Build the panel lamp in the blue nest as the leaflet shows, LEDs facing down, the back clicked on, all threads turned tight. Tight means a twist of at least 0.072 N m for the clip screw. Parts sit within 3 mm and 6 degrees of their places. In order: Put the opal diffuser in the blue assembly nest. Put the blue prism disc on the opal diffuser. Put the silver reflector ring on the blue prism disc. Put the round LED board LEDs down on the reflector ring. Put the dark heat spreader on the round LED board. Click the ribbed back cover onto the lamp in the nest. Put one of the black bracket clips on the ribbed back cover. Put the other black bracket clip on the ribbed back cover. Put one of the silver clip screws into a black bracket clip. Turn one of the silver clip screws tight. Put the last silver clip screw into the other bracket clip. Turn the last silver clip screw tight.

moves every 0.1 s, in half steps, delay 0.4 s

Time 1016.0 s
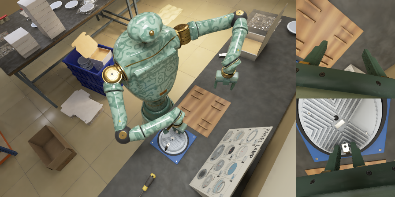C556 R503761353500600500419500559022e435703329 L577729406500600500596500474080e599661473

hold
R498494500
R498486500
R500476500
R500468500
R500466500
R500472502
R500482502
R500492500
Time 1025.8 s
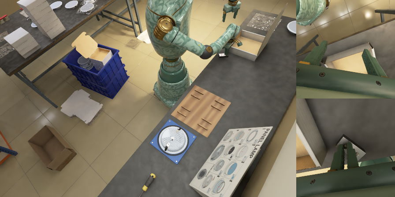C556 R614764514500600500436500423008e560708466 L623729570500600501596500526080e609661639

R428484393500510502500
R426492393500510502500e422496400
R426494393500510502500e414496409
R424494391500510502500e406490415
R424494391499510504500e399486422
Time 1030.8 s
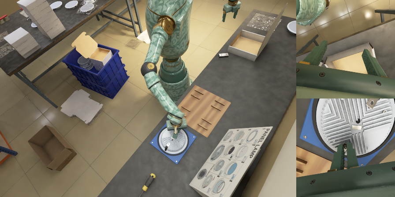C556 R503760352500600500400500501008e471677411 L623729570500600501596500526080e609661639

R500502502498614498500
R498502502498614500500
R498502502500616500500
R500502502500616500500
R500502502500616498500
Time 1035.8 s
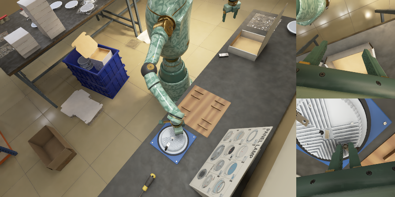C556 R503760352500600500470500595014e471679411 L623729570500600501596500526080e609661639

R500500500500390502500
R500500500500394502500
R500498500500404500500
R500498502500422500500
R500498502500454500500
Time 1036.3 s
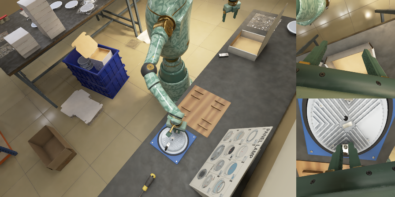C556 R503760352500600500403500524014e471679412 L623729570500600501596500526080e609661639

hold
R500500500
hold
hold
hold
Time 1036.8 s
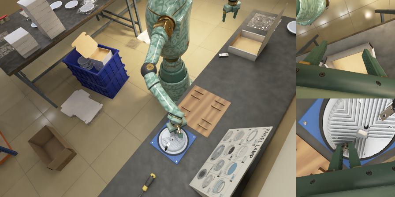C556 R503760352500600500409500458014e470679412 L623729570500600501596500526080e609661639

hold
hold
R500498500
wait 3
R500500502500500500495
hold
R502500502500500500497
hold
R502500502500516498500
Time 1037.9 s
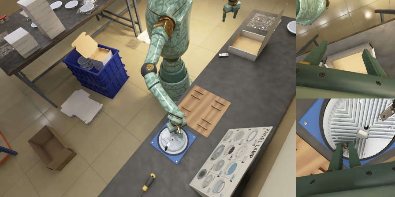C556 R503760352500600500409500458010e470679412 L623729570500600501596500526080e609661639

R502500502500546498497
R502500502500576498500
R502500502500596498500
R502500502500606498500
R502500502500608498500
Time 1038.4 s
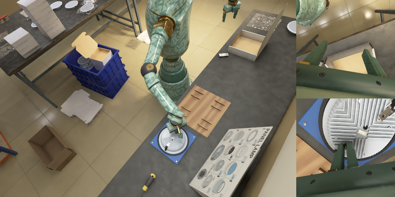C556 R503760352500600499407500463008e470679412 L623729570500600501596500526080e609661639

R503500503500610498500
R503500503500610498500
R503500503500608498500
R504500501500608498500
R504500501500610498500
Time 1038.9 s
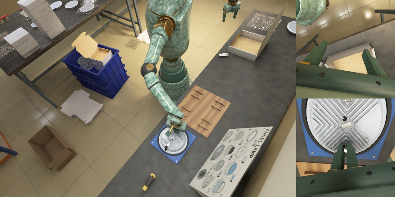C556 R503760352500600500412500547008e470679412 L623729570500600501596500526080e609661639

R504500501498610498500
R504500501498610498500
R504500501500608498500
R504500501500610498500
R504500501498610498500
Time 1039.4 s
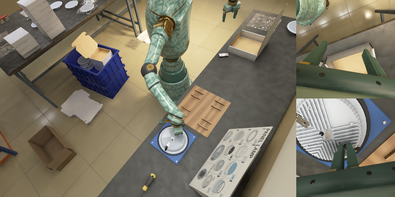C556 R503760352500600500494500600008e471679412 L623729570500600501596500526080e609661639

R502500500498610498500
R502500500498610498500
R502500500498608498500
R502500500498608498500
R502498500500608498500
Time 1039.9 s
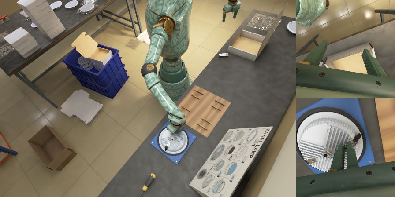C556 R503760352499600500582500557008e471679412 L623729570500600501596500526080e609661639

R502498500500608498500
R502498500500610500500
R502498500498608500500
R502500500498608498500
R502498500498608498500
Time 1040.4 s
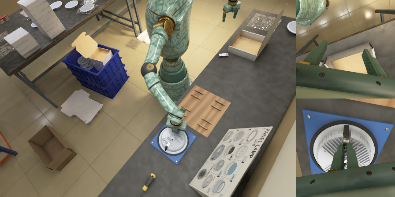C556 R503760352500600500587500451008e471679412 L623729570500600501596500526080e609661639

R500498500500600500500
R500498500500588500500
R502498502498562498500
R502498502498528498500
R502498502500506500500
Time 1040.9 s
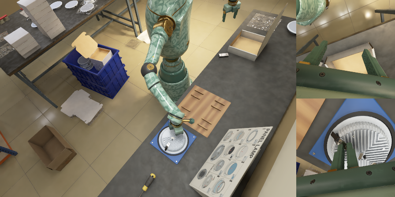C556 R503760352500600500504500400008e471679411 L623729570500600501596500526080e609661639

hold
hold
R502498502500500500510
R502498502500500500506
hold
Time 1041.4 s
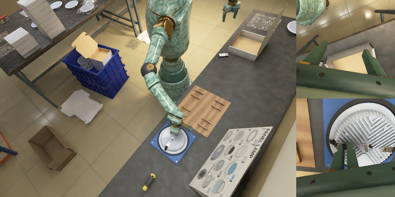C556 R503760352500600500467500406008e471679411 L623729570500600501596500526080e609661639

R498500500
R498500500500482500500
R498500500500452500500
R500498500500424500500
R500498500502404500500
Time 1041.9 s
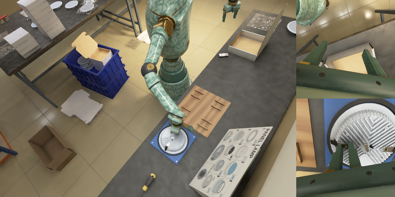C556 R504760352500600500467500406014e471679411 L623729570500600501596500526080e609661639

R500500500502394500500
R500500500500392500500
R498500502500392500500
R498498502500392500500
R500498500500392500500
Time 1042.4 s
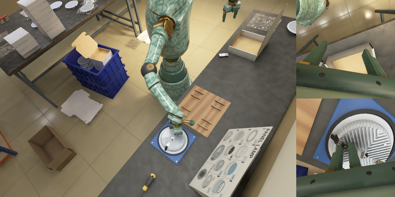C556 R503760352500600500519500402014e471679412 L623729570500600501596500526080e609661639

R500500500500390502500
R500500500502392502500
R500498500502392500500
R500500502500394500500
R500500502500392500500e500490500
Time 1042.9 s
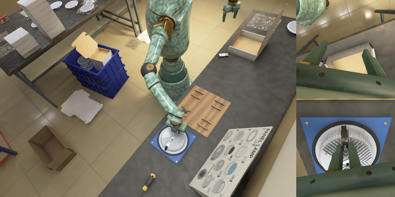C556 R503760352501600500594499465014e470679412 L623729570500600501596500526080e609661639

R500498500500392500500
R500496498500392502500
R498500500500392502500
R498500502500390500500
R500500502500392500500
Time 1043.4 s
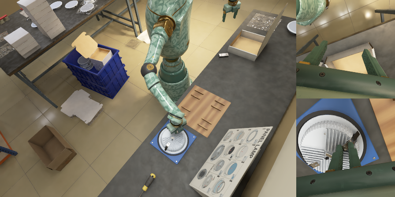C556 R503761352500600500579500561014e471679412 L623729570500600501596500526080e609661639

R500498500500392502500
R500498500500392502500
R500500500502390500500
R500500500502390500500
R500500500500392500500
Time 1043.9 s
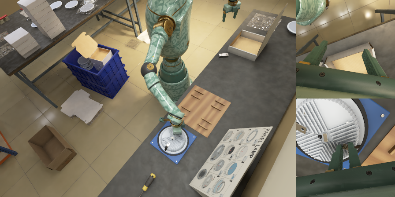C556 R503760352501600500488500599014e471679412 L623729570500600501596500526080e609661639

R500498500500392500500
R498498502500392500500
R500500502500398500500
R500500500500412500500
R500500500500440500500
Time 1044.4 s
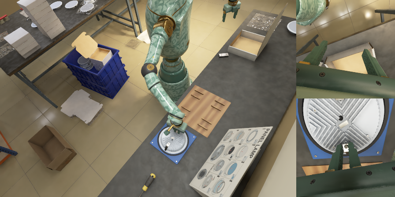C556 R504760352500600500409500542014e471680412 L623729570500600501596500526080e609661639

R500498500500472500500
hold
hold
hold
R500500500500502500495
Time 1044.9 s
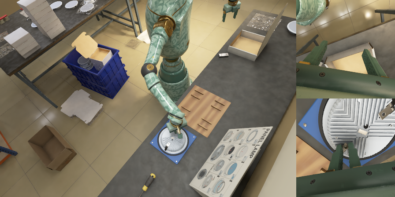C556 R503760352500600500409500458014e471680412 L623729570500600501596500526080e609661639

hold
R502500502500500500497
hold
R502500502500516498497
R502500502500548498500
R502500502500576500500
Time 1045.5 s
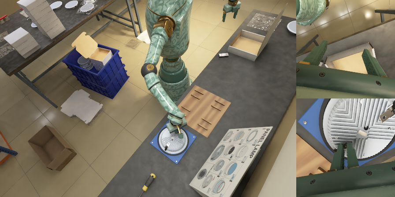C556 R503760352500600500410500457008e471680412 L623729570500600501596500526080e609661639

R502500502500596500500
R502500502498608498500
R502500502498608498500
R503500503500608498500
R503500503500610498500
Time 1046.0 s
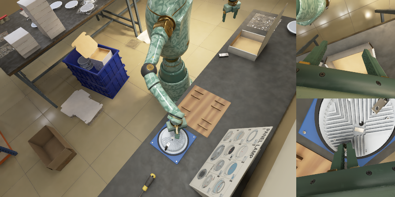C556 R503760352500600500401500487007e471680412 L623729570500600501596500526080e609661639

R503500503500610498500
R503500503500610498500
R503500503500610498500
R504500501500610498500
R504500501500610498500
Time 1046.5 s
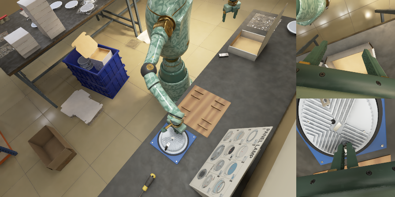C556 R503760352500600500437500578007e470679412 L623729570500600501596500526080e609661639

R504500501498610498500
R504500501498612498500
R502500500500610498500
R502500500500608498500
R502500500498608498500
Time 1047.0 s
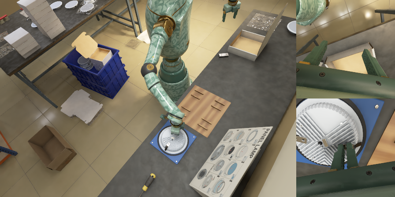C556 R503760352500600500543500590007e471679412 L623729570500600501596500526080e609661639

R502500500498610498500
R502500500500610498500
R502500500500610500500
R502500500498608500500
R502500500498608498500
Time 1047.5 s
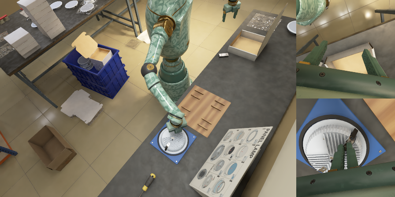C556 R503760352500600500598500520007e471679412 L623729570500600501596500526080e609661639

R502500500500608498500
R500500500500606498500
R500500500498608500500
R500500500498602500500
R500500502498586500500
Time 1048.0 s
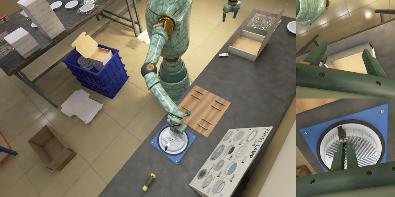C556 R503760352500600500560500420007e471679411 L623729570500600501596500526080e609661639

R502500502500562498500
R502500502500528500500
hold
R500500502500500500500
hold
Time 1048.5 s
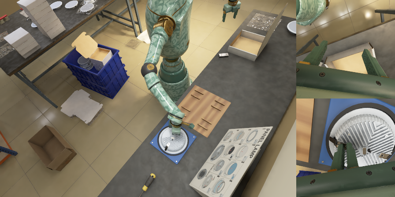C556 R503760352500600500474500404007e471679411 L623729570500600501596500526080e609661639

hold
R500500502500498500507
hold
R500500500
hold
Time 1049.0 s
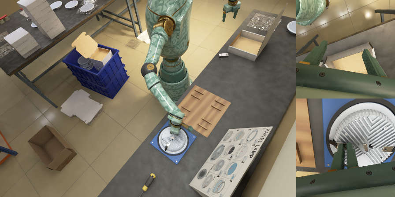C556 R503760352500600500466500406007e471679411 L623729570500600501596500526080e609661639

R500500500500482500500
R500498500500452500500
R500498502500424500500
R498498502500406500500
R498500500502396500500
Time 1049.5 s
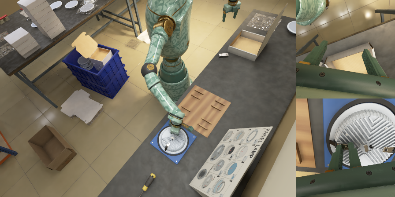C556 R503761352500600500469500405014e471679411 L623729570500600501596500526080e609661639

R500500500502392500500
R500500500500392500500
R500498500500390500500
R500498502500392502500
R500500502500392502500
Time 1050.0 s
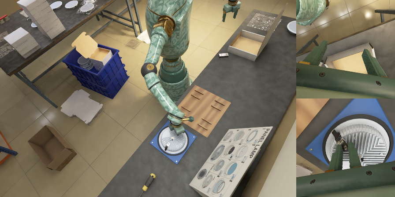C556 R503761352500600500555500417014e471680412 L623729570500600501596500526080e609661639

R500500500502392500500
R500500500502392500500
R500498500500390500500
R498498500500392500500
R500500502500392502500
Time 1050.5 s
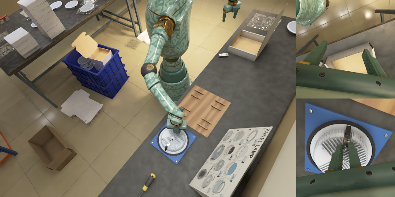C556 R503761352500600500600500504014e471680412 L623729570500600501596500526080e609661639

R500500502500392502500
R500498500500390500500
R500498500502392500500
R500500500500392502500
R500500500500392500500
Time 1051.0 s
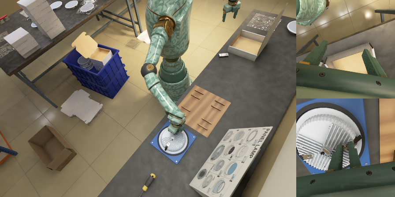C556 R503761352500600500557500582014e471680412 L623729570500600501596500526080e609661639

R498498500500390500500
R498500502500392502500
R500498500500394502500
R500498500500392500500
R500500500502392500500
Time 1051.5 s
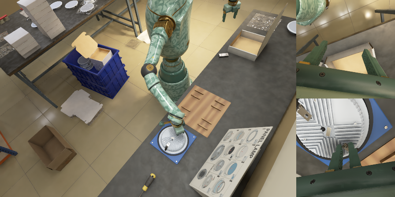C556 R504761352501600500459500591014e470681412 L623729570500600501596500526080e609661639

R500500500500392500500
R500500500500400500500
R500498500500412500500
R500500500500438500500
R500500500500472500500
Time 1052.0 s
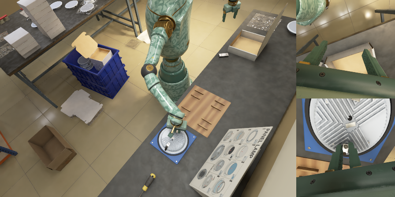C556 R503761352500600500400500503014e470681412 L623729570500600501596500526080e609661639

hold
hold
R498498502500502500494
hold
R502500500500500500497
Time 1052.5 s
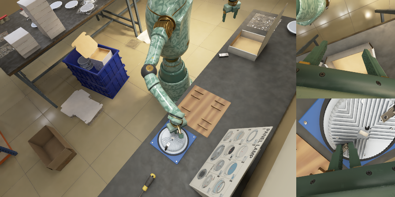C556 R503761352500600500410500457014e470682412 L623729570500600501596500526080e609661639

hold
R502500500500506500497
R502500500500532498500
R502500500498562498500
R502500500498588500500
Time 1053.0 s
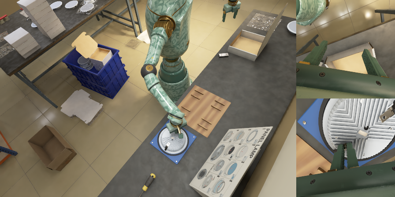C556 R503761352500600500409500458008e470682412 L623729570500600501596500526080e609661639

R502500500500604498500
R502500500500608498500
R502500500498608500500
R502500500498610500500
R502500500498610498500
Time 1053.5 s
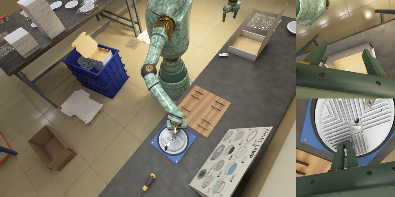C556 R503761352500600500400500508008e470681412 L623729570500600501596500526080e609661639

R502500500500608498500
R502500500500608498500
R502500500498608498500
R502498500498610498500
R502498500498608498500
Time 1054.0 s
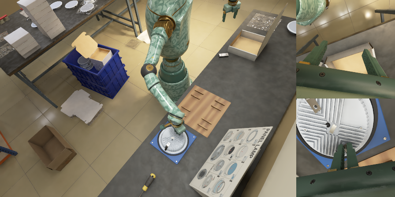C556 R503761352499600500464500593008e470681412 L623729570500600501596500526080e609661639

R502498500500608498500
R502498500500608498500
R502498500498608500500
R502498500498608500500
R502498500498608498500
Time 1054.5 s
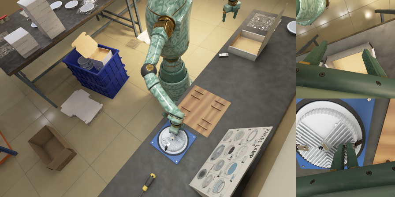C556 R503761352500600500553500585008e470680412 L623729570500600501596500526080e609661639

R502498500498608498500
R502498500500606498500
R502498500500608498500
R502498502498610498500
R502498502498610500500
